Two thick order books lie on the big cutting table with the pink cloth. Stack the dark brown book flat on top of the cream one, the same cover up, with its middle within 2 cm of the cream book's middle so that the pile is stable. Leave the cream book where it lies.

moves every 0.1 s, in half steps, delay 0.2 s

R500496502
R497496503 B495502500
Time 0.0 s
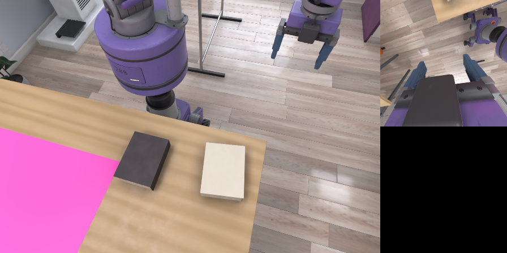C559 R559609360500600500408500540094e515525395

R497498503 B483506500
B469510500
B458514500
B452517499
B452516499
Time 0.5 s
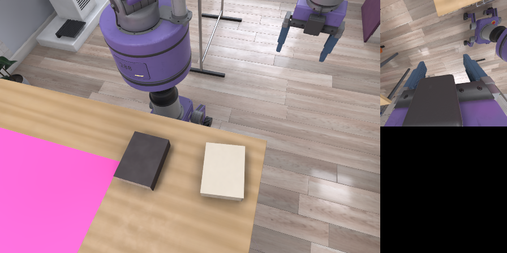C559 R568609370500600500408500540094e524526404

B460513500
B473508500
B488503500
hold
hold
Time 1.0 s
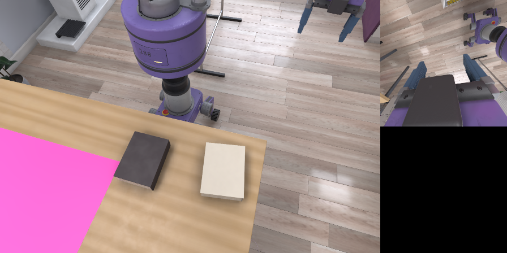C559 R582610384500600500409500540094e536525419

hold
hold
hold
hold
hold
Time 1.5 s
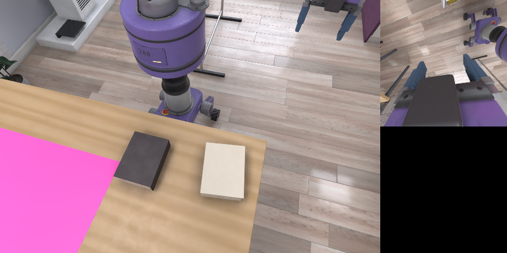C559 R580609383500600500409500540094e536525419

hold
hold
R488500497
R473506491
R451512480498498501500
R435518472496498501500
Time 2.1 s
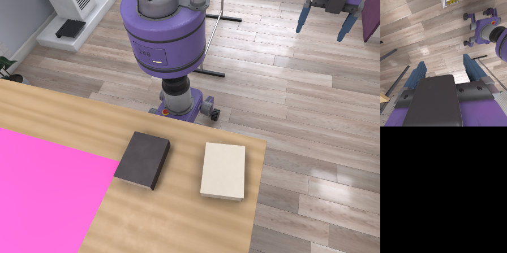C559 R579610382500600500409500540094e535525418

R420524466496498501500
R412526462496498501500
R411526460495498503500
R409526459495498503500
R411528460495498503500
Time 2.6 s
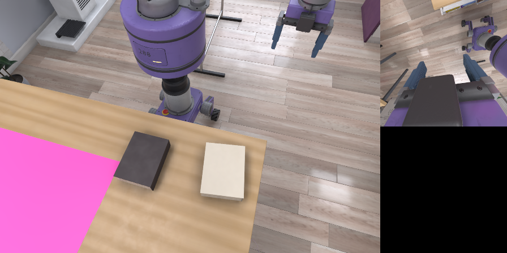C559 R559617373499600497408501539094e525523415

R409528459495498503500
R411528460495498503500
R409528459495498503500
R409528459495498503500
R410526457
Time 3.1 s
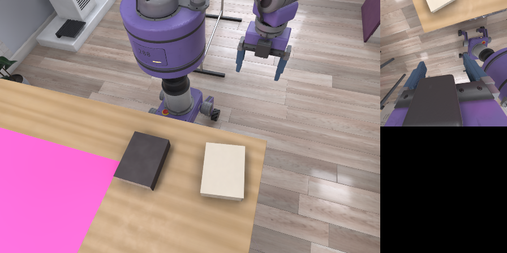C559 R534626362498600493407500536094e512524406

R409528459495498503500
R409530461493498502500
R411528460
R409528459495498503500
R409528459495498503500
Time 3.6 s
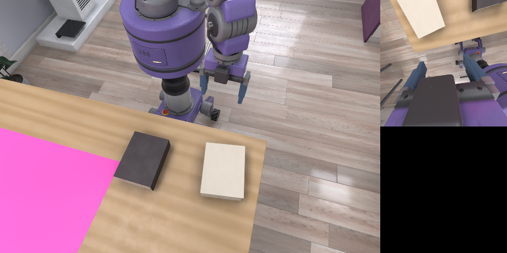C559 R510634350497599490406501535094e497528395

R409528459495498503500
R409528461495498503500
R409528459493498502500
R409528459
R409528461496498501500
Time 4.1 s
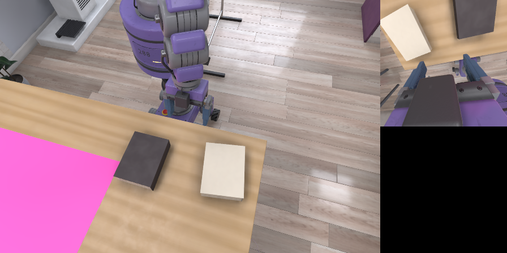C559 R485643338495599486405500533094e481534384

R409528459495498503500
R411528460493498502500
R417524461493498502500
R426520465
R448516477496500501500
